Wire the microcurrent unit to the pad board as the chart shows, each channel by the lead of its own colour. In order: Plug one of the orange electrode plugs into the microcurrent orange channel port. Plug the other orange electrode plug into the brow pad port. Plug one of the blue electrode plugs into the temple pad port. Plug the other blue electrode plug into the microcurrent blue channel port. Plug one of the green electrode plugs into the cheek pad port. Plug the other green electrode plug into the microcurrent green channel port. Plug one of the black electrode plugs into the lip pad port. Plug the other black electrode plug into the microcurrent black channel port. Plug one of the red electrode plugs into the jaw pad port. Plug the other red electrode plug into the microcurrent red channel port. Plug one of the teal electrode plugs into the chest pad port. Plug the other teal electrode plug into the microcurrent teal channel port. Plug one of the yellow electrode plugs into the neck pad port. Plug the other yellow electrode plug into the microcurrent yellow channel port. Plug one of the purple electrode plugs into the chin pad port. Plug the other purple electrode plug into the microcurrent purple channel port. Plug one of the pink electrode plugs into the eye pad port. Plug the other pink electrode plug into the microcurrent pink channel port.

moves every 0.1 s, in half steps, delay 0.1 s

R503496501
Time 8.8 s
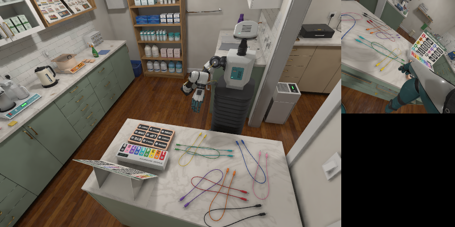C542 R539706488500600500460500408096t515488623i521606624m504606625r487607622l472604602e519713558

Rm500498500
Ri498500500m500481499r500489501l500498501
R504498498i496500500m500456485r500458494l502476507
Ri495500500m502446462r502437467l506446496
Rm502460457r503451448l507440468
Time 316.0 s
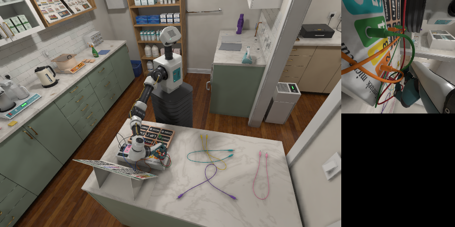C542 R474730398576561478528500596000t517539607i519553608m507545563r490543556l478542551e423692462

Rt502507496
Rt502506497
hold
hold
R500498504
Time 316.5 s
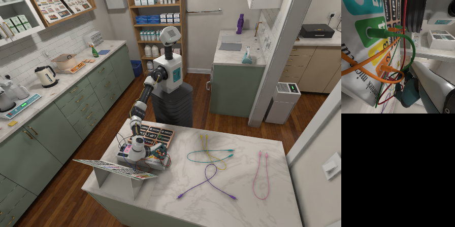C542 R474730398576561478528500596000t517538607i519554609m507545563r490543556l478542551e423692462

R498500505
R493498508499500498500
R486494508499500494500
R479492507497500490500t502508496i501492495
R473492506497500486500t502509495i501491494
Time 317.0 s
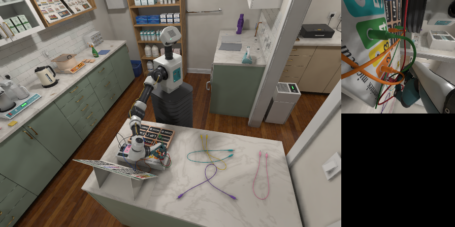C542 R473730399577559478527500596000t516538607i519554609m507545563r490543556l478542551e421691463

R472496507495500482500t502511494i502490494
R467500507495500482500t503512493i503488492
R472504507495500487500t503513492i503487492
R478504505498500492500t503514492i502486491
Rt503514491
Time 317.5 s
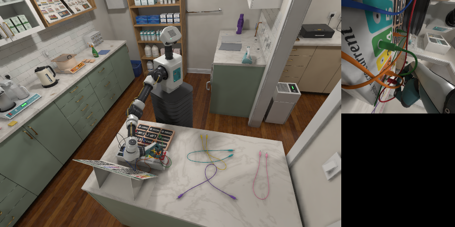C542 R467729399585547476527500596000t516538607i519554609m507545563r490543556l478542551e418689464

hold
hold
Rt503516490i503484489
R499506503t503518488i504482487
R499512503
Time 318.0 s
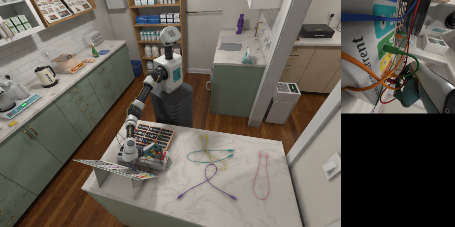C542 R467729399585547476527500596000t517538607i519554609m507545563r490543556l478542551e418689464

R499516503
R499516503
R501516502
R501514502
hold
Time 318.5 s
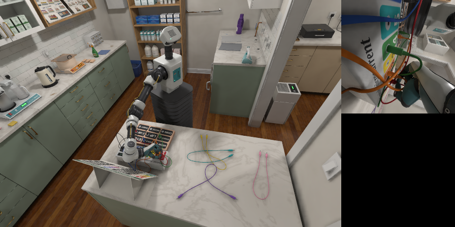C542 R467731399585547476527500596000t517539607i519554609m507545563r490543556l478542551e420690463

R500512504
hold
hold
R501500502500500500500
R499502503t503513492i503488491m500500502r500499502l501499501
Rt502502497i501499496m500500505r500499504l501498505
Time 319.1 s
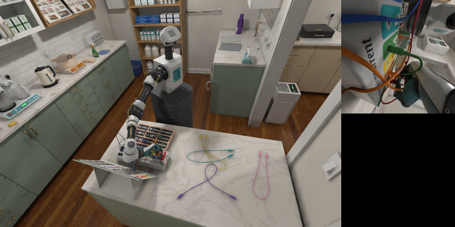C542 R467731399585546476527500596000t517539607i519554609m507545563r490543556l478542551e420690463

R500500504t501494500i500507498m500497508r500497507l501497506
R499498507t500493501i499507499m500499508r500498507l501498506
R499496507t500492501i499507500r500499505
Rt500497500m500500502r500500502
Ri500501500m500500502r500500502l500500501
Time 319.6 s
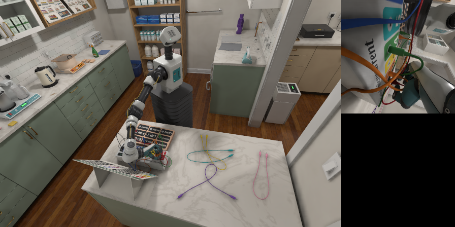C542 R466731399585547476527500596007t517531607i518563607m507543573r490540565l479539559e419690464

Rt500501500i500499501
hold
Ri500499500
hold
hold
R500494504
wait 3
R523488504501500502500
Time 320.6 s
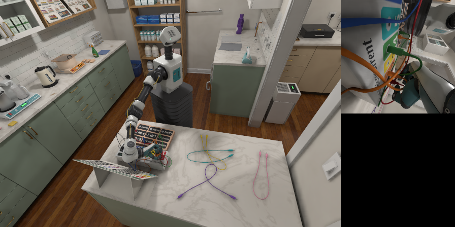C542 R466730399585547476527500596005t517532607i518562608m507543574r490540566l479539559e418690464

R547478499502500504500
R578464493503498505500
R597454490505500509500
R609444486506502511500
R609442483507508512500
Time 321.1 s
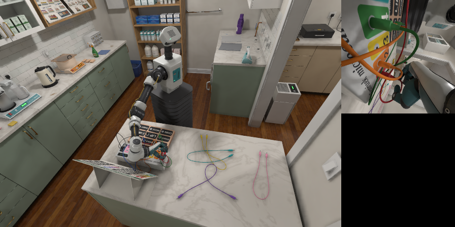C542 R481724397583551478527499596005t517532607i518562608m507543574r490540566l479539559e427692461

R607438479506514515500
R606436476507522517500
R601434472507528517500t496499500
R601436467509532516500t490498500
R594446467509532516500t487498500
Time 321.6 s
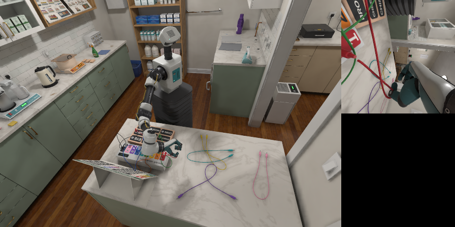C542 R502712391572562469543496590004t524533606i518562608m507543574r490540566l479539559e442693457

R568468469513534516500t496499500
R544476471514536513500t500500501
R531480474515538510500
R530484476515538510500t501501500
R531490478514538508500
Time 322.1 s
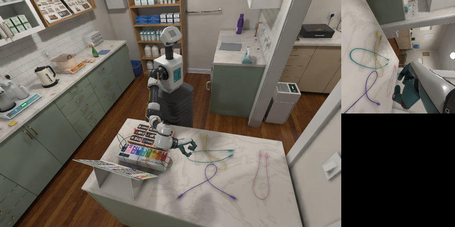C542 R517706383553574459567493574005t517532607i518562608m507543574r490540566l479539559e455692455

R531496478514538508500
R530502479515538506500
R526504481516538505500
R524506482516538505500
R524508485515538503500
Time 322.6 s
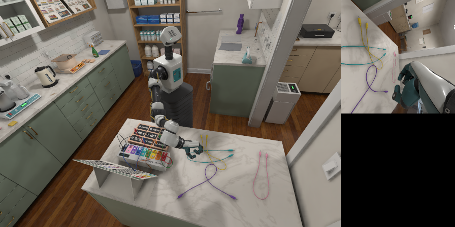C542 R523707376533583456589488545005t517533606i518562608m507543574r490540566l479539559e464693456

R525510486515538503500
R525514488515538503500
R528514489516538500500
R528516489516538500500
R527518492515538498500
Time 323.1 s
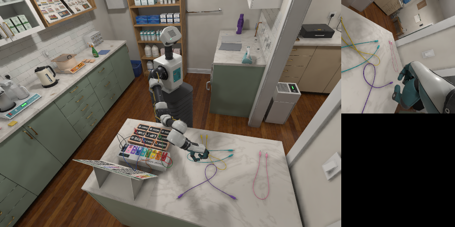C542 R528711373520589459598486517005t517533606i518562608m507543574r490540566l479539559e472694458

R532520496515538498500
R534522500515538498500
R538522502517538498500
R540522506516538496500
R543524508515538494500
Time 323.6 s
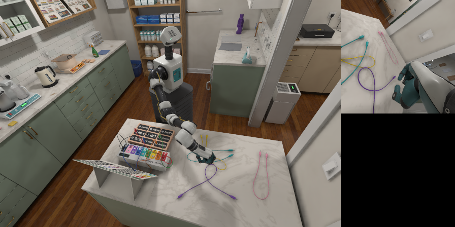C542 R537717372509595469597484480005t517533606i518562608m507543574r490540566l479539559e481695461

R546524513515538494500
R551526518515538494500
R556526522515538494500
R560528526517538493500
R563526531517538493500
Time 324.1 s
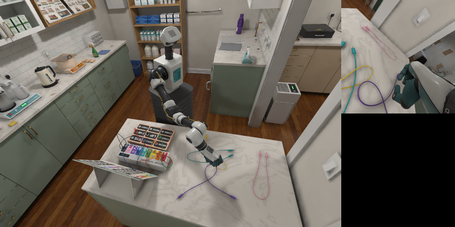C542 R549725376506598480585484449005t517533606i518562608m507543574r490540566l479539559e492697467

R567528538515538494500
R571530545515538494500
R573536553516538496500
R572538561517538498500
R568544570514538501500
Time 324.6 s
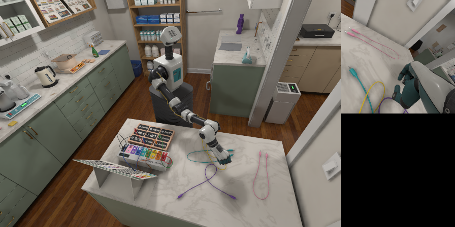C542 R566734387506600492564490424005t517533606i518562608m507543574r490540566l479539559e504697476

R561548574514536504500
R548546570511532508500
R533536555508524507500
R518522536505514504500
R507512521502508504500
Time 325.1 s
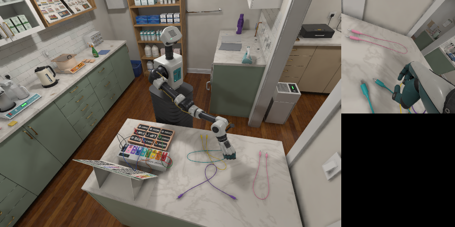C542 R576743400501600499545499411005t517533606i518562608m507543574r490540566l479539559e513697484

hold
hold
R499496503
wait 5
R496496502
hold
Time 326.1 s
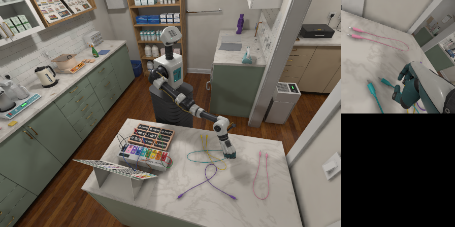C542 R576745402500600500543500410005t517533606i518562608m507543574r490540566l479539559e513697485

hold
hold
R508510510
R514524513
R514536513
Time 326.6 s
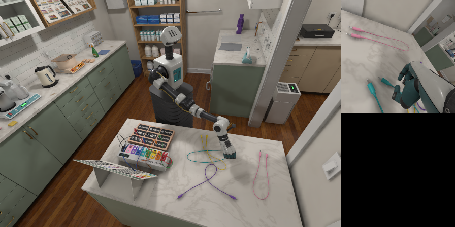C542 R577747403500600500543500410005t517533606i518562608m507543574r490540566l479539559e514696485

R507532508
R500520504
hold
hold
hold
hold
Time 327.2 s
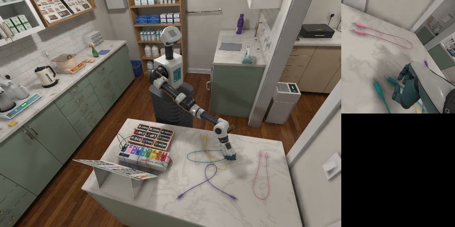C542 R578752403500600500543500410005t517533606i518562608m507543574r490540566l479539559e514695485

R498500505
R498504505
R498508505
R497508504
R499508503
R499510503
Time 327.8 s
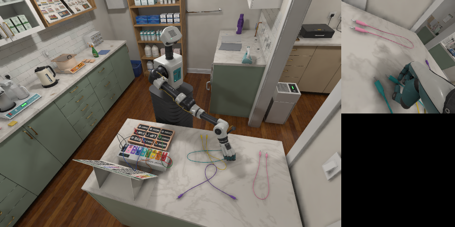C542 R578755403500600500543500410005t517533606i518561607m507543574r490540566l479539559e514695485

R499510503
R498494505
R498494505
Ri500501501
R499496503
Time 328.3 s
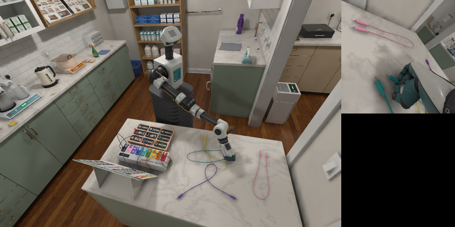C542 R578755403500600500543500410004t517533606i518561607m507543574r490540566l479539559e514695485

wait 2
Rt500505500i500495500
hold
Ri500495500
Ri501495500
Rt500499500i500497500
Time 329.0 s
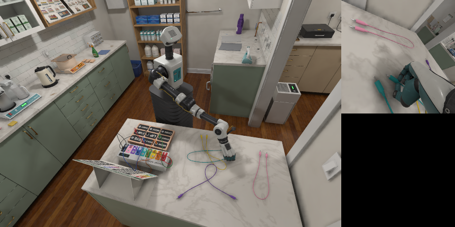C542 R578754403500600500543500410000t517537606i518557608m507543574r490540566l479539559e514695485

Rt501500498i501497498m500500499r500500499
Rt501506495i501494495m500500497r500500497l500501498
R499498503t502510493i502491493l501500497
R499498503t501511495i502489495m500500497r500500497l501501497
Rm500500497r500500497l501501498
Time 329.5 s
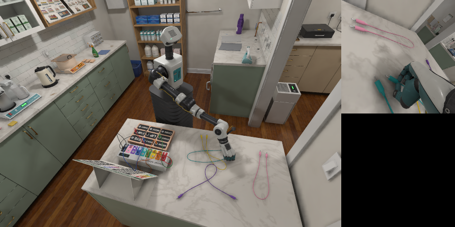C542 R578755403500600500543500410000t518538604i519554606m507543571r490540563l479539557e514695485

R497498504m500500497r500500497l501501498
R498500505t502511495i502490494m500500497r500500497l500500498
Ri502489494m500500497r500500497l500500498
hold
Rm500500497r500501498l500501498
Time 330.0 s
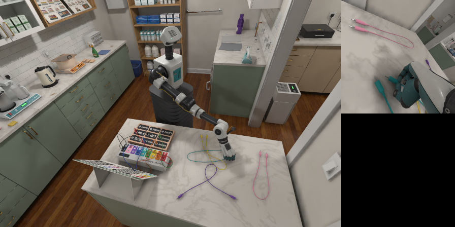C542 R578755403500600500543500410000t517538605i519553607m507543567r490540559l479540553e514695485

hold
hold
R499476503m500501498r500501499l500501499
R499452503
R500414500500496500500
